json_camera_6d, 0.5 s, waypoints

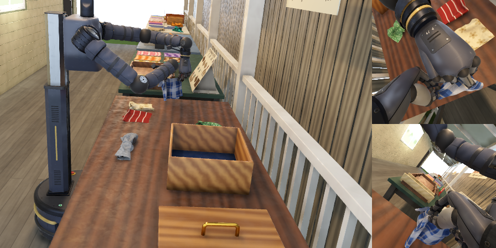R -129 -280 2363, -13 65 75, -11 -76 64, 0, tips 14 38 125, 23 51 126, 6 53 125, -10 43 56, -22 42 51. L -38 -280 2379, -18 63 75, -10 -77 62, 0, tips 15 -38 124, 25 -52 126, 6 -51 124, -10 -43 56, -22 -42 51. Base. Camera 686, 8 -94 -33
{"right": {"position": [-0.129, -0.280, 2.363], "rotation": [-0.985, 0.002, -0.173, -0.115, -0.757, 0.644], "gripper": 0.000, "thumb": [0.014, 0.038, 0.125], "index": [0.023, 0.051, 0.126], "middle": [0.006, 0.053, 0.125], "ring": [-0.010, 0.043, 0.056], "little": [-0.022, 0.042, 0.051]}, "left": {"position": [-0.038, -0.280, 2.379], "rotation": [-0.978, -0.038, -0.205, -0.101, -0.775, 0.624], "gripper": 0.000, "thumb": [0.015, -0.038, 0.124], "index": [0.025, -0.052, 0.126], "middle": [0.006, -0.051, 0.124], "ring": [-0.010, -0.043, 0.056], "little": [-0.022, -0.042, 0.051]}, "base": [0.000, 0.000, 0.000]}

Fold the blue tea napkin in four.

{"right": {"position": [-0.129, -0.260, 2.359], "rotation": [-0.985, -0.001, -0.174, -0.111, -0.767, 0.632], "gripper": 0.000, "thumb": [0.017, 0.060, 0.117], "index": [0.021, 0.042, 0.122], "middle": [0.005, 0.044, 0.120], "ring": [-0.010, 0.044, 0.055], "little": [-0.021, 0.041, 0.051]}, "left": {"position": [-0.038, -0.259, 2.376], "rotation": [-0.977, -0.029, -0.212, -0.109, -0.786, 0.608], "gripper": 0.000, "thumb": [0.017, -0.056, 0.117], "index": [0.022, -0.042, 0.122], "middle": [0.006, -0.047, 0.121], "ring": [-0.011, -0.042, 0.056], "little": [-0.022, -0.042, 0.051]}, "base": [0.000, 0.000, 0.000]}
